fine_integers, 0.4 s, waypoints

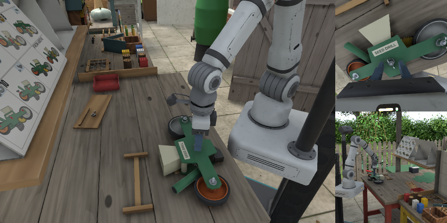R 228 366 88, 0 0 -100, 40 -92 0, 42. Base. Camera 51 865 568, 41 -71 -57, -87 -50 0
22799,36624,8820,-30758,-6384,-4,4212,0,0,0

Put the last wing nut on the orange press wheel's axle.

27400,36191,11924,-30372,-7865,-417,3212,20,1,0
